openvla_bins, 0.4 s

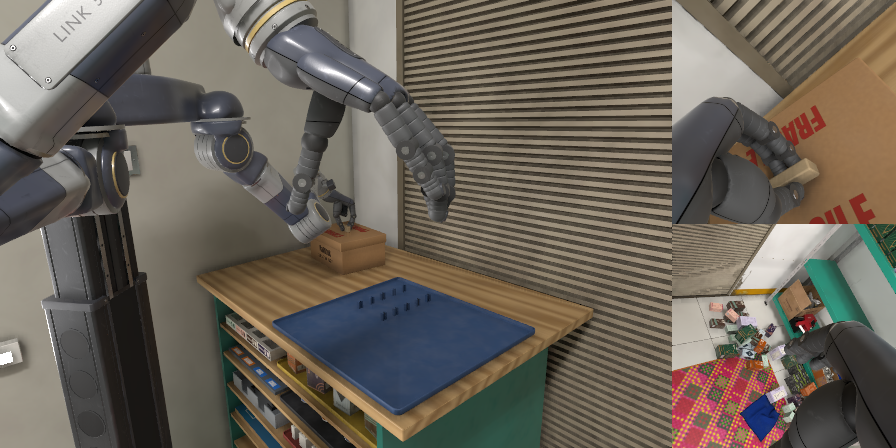R 24 -19 369, 4 97 25, 98 2 -22, 96, tips 15 -12 123, 21 106 124, 4 106 125, -13 107 122, -28 104 102. L 33 8 1506, 10 96 26, -86 22 -46, 7, tips 15 -35 124, 23 -57 125, 7 -57 125, -10 -42 56, -22 -42 51. Base. Camera 510, -4 -97 -25

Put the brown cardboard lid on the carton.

128 128 128 128 128 128 255 128 128 128 128 128 128 128 128 128 128 128 128 128 128 128 128 128 128 128 128 128 50 128 138 129 129 120 129 128 119 129 128 128 129 128 128 128 128 128 128
